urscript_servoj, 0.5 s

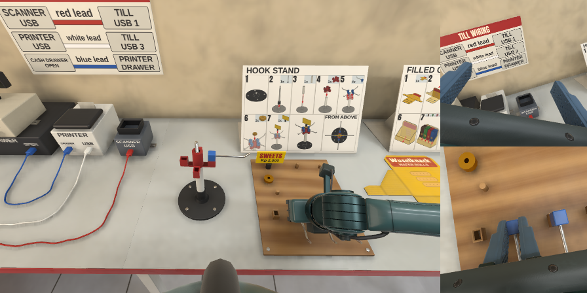R joints 65 58 -98 129 -153 72 85, 415 -207 46, 54 -1 -84, -1 -100 1, 15. L joints 22 36 45 143 -115 89 -19, 387 362 446, 98 -18 -7, -19 -88 -44, 110. Torso joints 406. Base. Head 0 42. Camera 113 0 540, 74 0 -67, 0 -100 0
servoj([1.1335, 1.0077, -1.7084, 2.2455, -2.6639, 1.2492, 1.4871]) # right
rq_move(221) # right
servoj([0.3851, 0.6342, 0.7781, 2.5003, -2.0099, 1.5577, -0.3271]) # left
rq_move(0) # left
set_torso([0.406])
set_base([0.000, 0.000, 0.0000])
set_head([0.0008, 0.7325])

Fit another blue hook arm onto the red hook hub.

servoj([1.2664, 0.9833, -1.6613, 2.3215, -2.5002, 1.3650, 1.4750]) # right
rq_move(255) # right
servoj([0.3827, 0.6316, 0.7793, 2.5001, -2.0103, 1.5566, -0.3300]) # left
set_head([0.0034, 0.7312])
